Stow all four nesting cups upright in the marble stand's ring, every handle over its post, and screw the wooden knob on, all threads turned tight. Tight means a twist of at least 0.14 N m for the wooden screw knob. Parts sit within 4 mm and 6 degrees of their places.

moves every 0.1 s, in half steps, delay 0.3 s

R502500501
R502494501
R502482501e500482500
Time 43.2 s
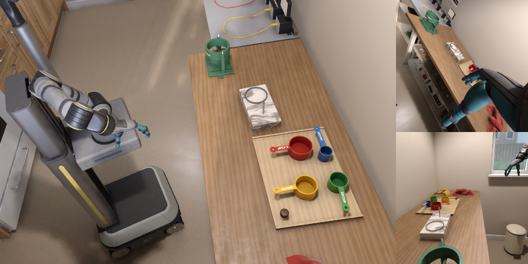C552 R424715413500600500592500540080t513490603i518589604m503590605e351688455

R503464502e500464500
R504448501e503450500
R503440500e504448498
R503440500e503448500
R502444501e500448500
R502448501e500448500
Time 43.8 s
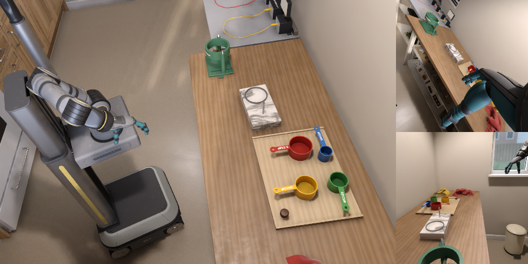C552 R424709413500600500592500540080t513490603i518589604m503590605e351683455

R502452501e500450500
R502460501e497452500
Re496464499
hold
hold
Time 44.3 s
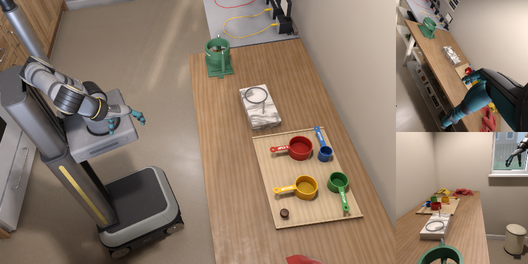C552 R424697413500600500592500540080t513490603i518589604m503590605e351672455

hold
hold
hold
B502499499
B507494495
B515487490
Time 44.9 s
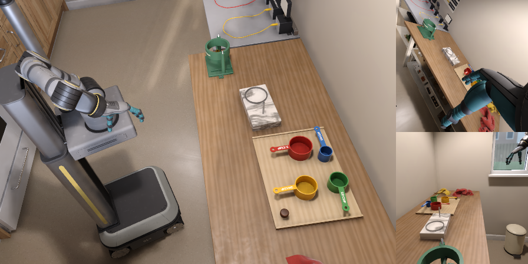C552 R424694413500600500592500540080t513490603i518589604m503590605e350667455

R508500499 B523480485
B531474480
B537468475
B543462471
B547458468
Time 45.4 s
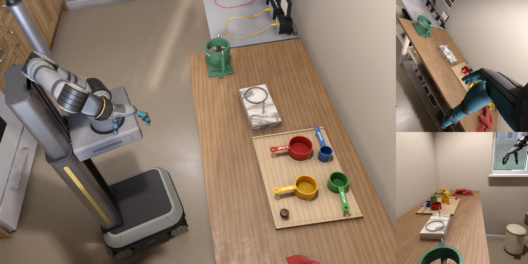C552 R431694408500600500593500537080t513490603i518589604m503590605e357667453

B550456466
B551454465
B552454465
B550456466
B547458468
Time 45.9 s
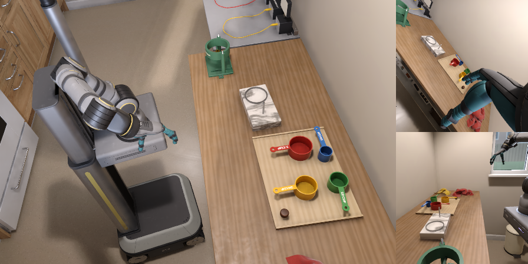C552 R456694387500600500597500525080t513490603i518589604m503590605e390667440

B543462470
B538467474
B532473479
B525479484
B516486489
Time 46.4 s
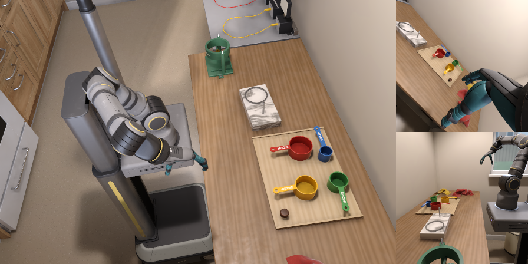C552 R474694367500600500599500515080t513490603i518589604m503590605e412667429

B508493495
hold
hold
hold
hold
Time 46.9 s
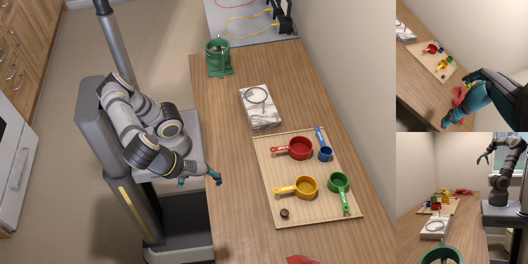C552 R481694358500600500599500510080t513490603i518589604m503590605e423667421

hold
Rt500498500i500503499m500501500
Rt500492496i500510495m500506497
Rt498486492i500516490m500513492
Rt500483488i500517488m500518488
Rt499486489i500514489m500512491
Ri500510491m500509492
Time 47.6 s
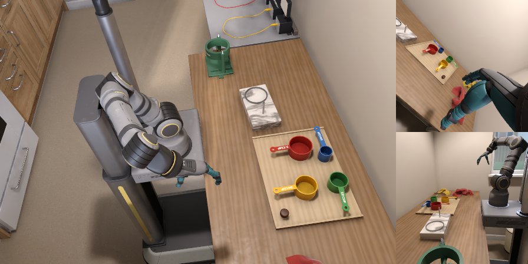C552 R481694358500600500599500510080t512487602i518592603m503591605e423667421

Rt500497497i500506494
Rt501499498i500502497
Rt501501501i500494504m500499501
R513506509500496500500t501506506i500491506m500493507
R527512521500492500500t500511509i500491506m500489509
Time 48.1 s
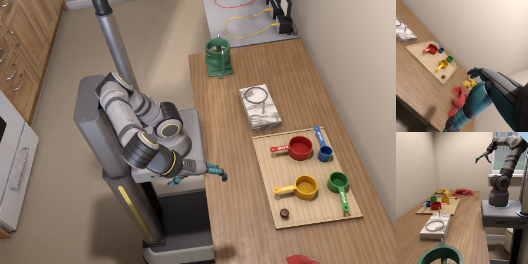C552 R481694358500600500599500510080t511469589i518611590m503609591e423667421

R547524541500486500500i500495504m500495504
R566534556500480500500t500506504i500496503m500494503
R583544573500472500500i500498502m500499501
R597552585500468500500t500499499i500496502m500495502
R605556591500464500500t500494496i500499501m500499501
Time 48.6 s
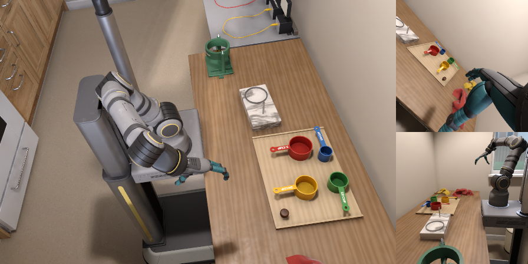C552 R485696362500600500599500515080t512478597i518602596m503602598e423667422

R605558594500464500500t500499500i500499501m500499501
R607558595500464500500t500508503i500495502m500498501
R605558594500464500500t500501500i500499500m500500501
R607558595501464498500t500502501
R608558593501464498500t502498499m500501499
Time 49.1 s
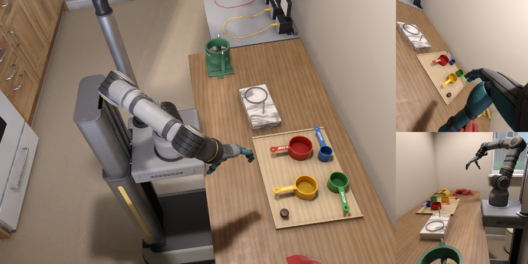C552 R505707380500600500593500538080t513477596i518599599m503599600e427666421

R608558593501464498500t501500500m500500499
R608556593500464500500t500499500
R607556595500464497500t499500500
R606556592500464497500
R606558592500466497500
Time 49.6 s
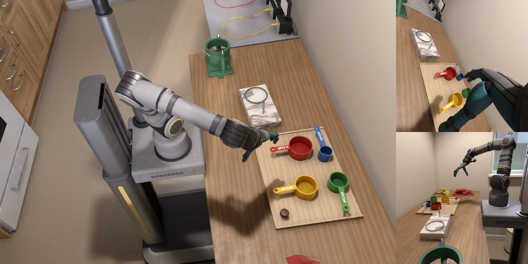C552 R528720400499600500579500562080t514481598i518598599m503598600e441663417

R608560593500466500500
R608564593500466500500
R604570593500466500500
R590590581500470497500
R576610566500476497500
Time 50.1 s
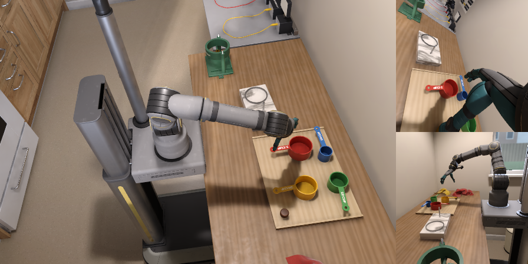C552 R551733421500600500559500581080t513481598i518598599m503598600e463670405

R550618543500484497500
R530612524e554556499
R511590508498496499500
R503564502
R500536500
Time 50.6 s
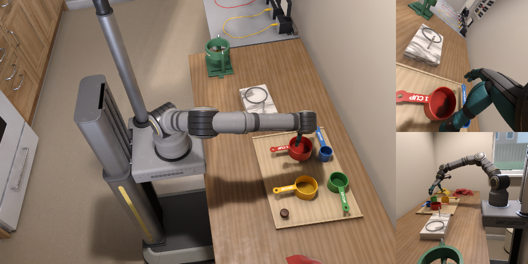C552 R570753437499600500540500592080t513481598i518598599m503598600e488687402

hold
hold
R501500498
hold
hold
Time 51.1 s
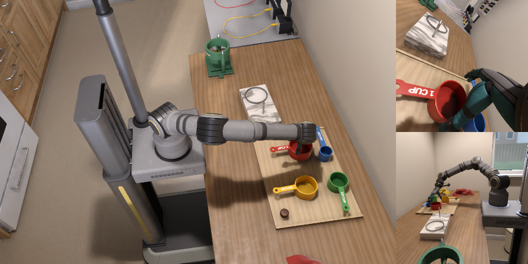C552 R571767439500600500538500592080t513481598i518598599m503598600e492693401

hold
R504518501t500504502i500497502m500496503
R509534501
R507538500t500504502i500497502m500496503
R504528501i500496503m500495503
Rt500501501m500495503
R500506500t500501501i500495503m500494502
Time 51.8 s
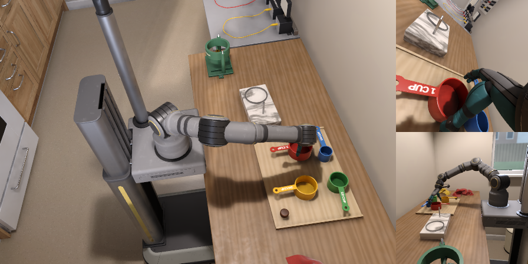C552 R572770438500600500538500592080t513484600i518595600m503595602e493695401

Rt500502502i500493503m500494501
Rt500504502i500494502m500495500
Rt500505502i500499500m500495500
Rt500502501m500495500
Rm500499500
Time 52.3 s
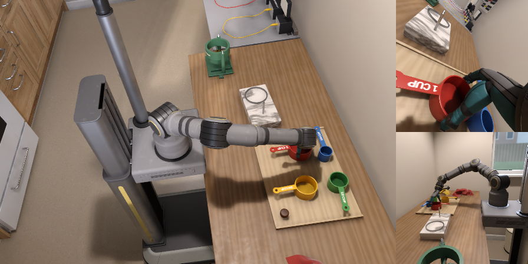C552 R573773439500600500538500592080t512486602i517589604m503587605e494697401

Rt500509502i500496501m500498500
Rt501518504i500491502m500495500
Rt501523504i500488503m500492500
Ri500488503m500491501
Rt500526504i499483503m500485500
Rt500525504
Rm501486500
hold
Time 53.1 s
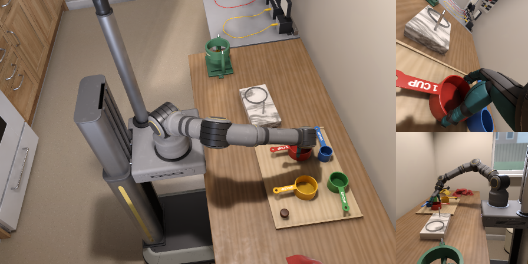C552 R573773438500600499538501592080t513490603i518587605m503585605e494697401

R500498500
R500484500
R500462500t500527504i500486503m500488500
R499432504501498498500
R495408511501492498500
R485394531500480500500e485456521
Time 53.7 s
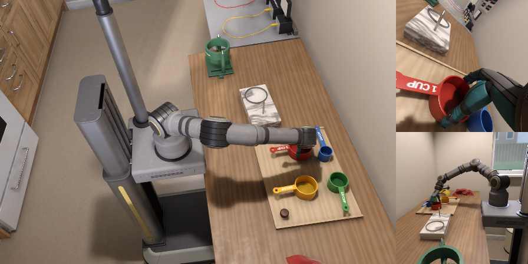C552 R573772439500600499538501592080t512489603i518585605m503584605e494697401

R473392552500466500500e492460529
R462412578500452500500e503472531
R453438594500440500500e514488532
R448466605502432501500e527500534
R444484610500430503500
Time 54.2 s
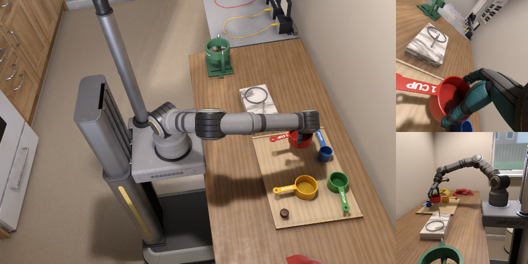C552 R570751445501600500525500597080t512489603i518586605m503584605e491687405

R445496613502428501500
R444500615500428500500
R445500613500428500500
R443498612500428500500
R443498612502430501500
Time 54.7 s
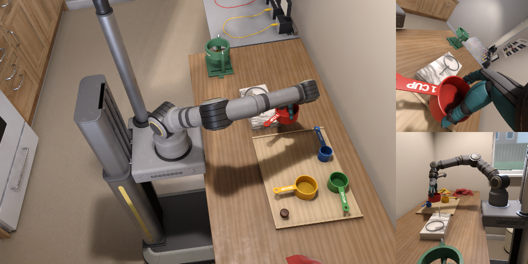C552 R559745466500600500479500598080t512489603i518586605m503584605e496688412

R444500607502432501500
R455500588500444500500e527520580
R466502566500458500500e517514566
R475502549500468500500e514518549
R473504545500470500500e523544533
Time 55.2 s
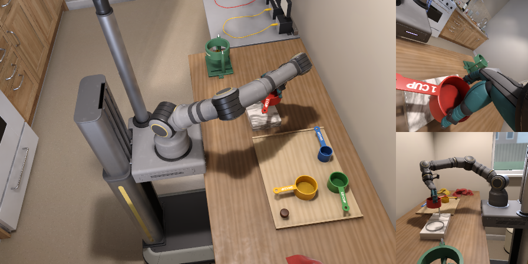C552 R546745493500600501428500569080t512489603i518586605m503584605e507695430

R478502538500476500500e537586521
R489500522i498485503m502487500e530586506
hold
hold
hold
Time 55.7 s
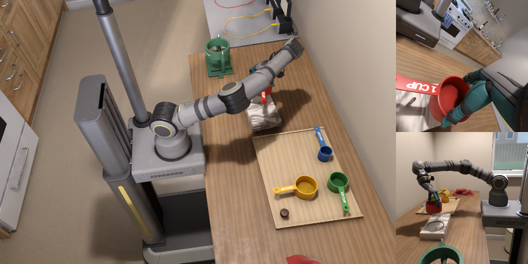C552 R540746504500600500413500550080t512489603i518586605m503584605e511702437

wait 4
R500498497
hold
hold
R501498498
hold
R500496497
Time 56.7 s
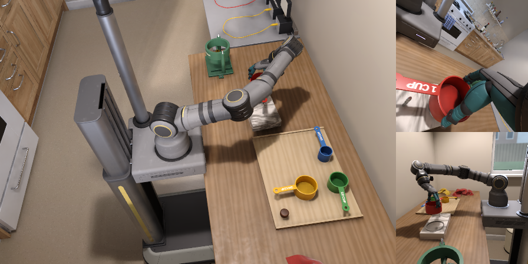C552 R540746505500600500413500549080t512489603i518587605m504584605e513708437

R493486495
R487472491e492472487
R477454484500504500500e483448476
R467438474500506500500e474438460
R450430463500510500500e467440440
R436426452502510501500e460444425
R421436442502512501500e450450411
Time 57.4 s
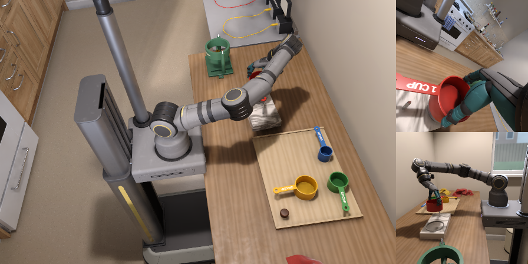C552 R538741503500600500413500550080t512489603i518587605m504584605e510701433

R412448438499512502500e442458405
R417466441499512502500
R426476448499510502500
R447484460499508502500
R464488472499506502500
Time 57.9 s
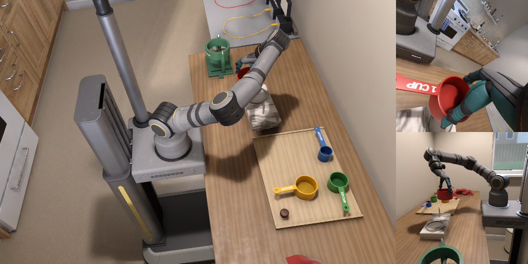C552 R524728494501600501418500557080t512489603i518587605m504584605e502692418

R482494485
R490496493
hold
hold
hold
